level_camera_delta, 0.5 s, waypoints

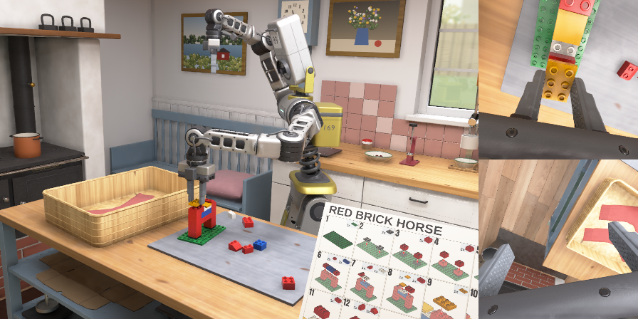R -104 82 1853, 0 100 0, 5 0 -100, 110. L -124 474 1345, 0 100 0, 89 0 -45, 31. Base. Camera 618, 1 24 97, 100 -3 0

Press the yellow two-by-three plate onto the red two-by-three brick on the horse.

R500500500 L505504501495500514490 B500500500
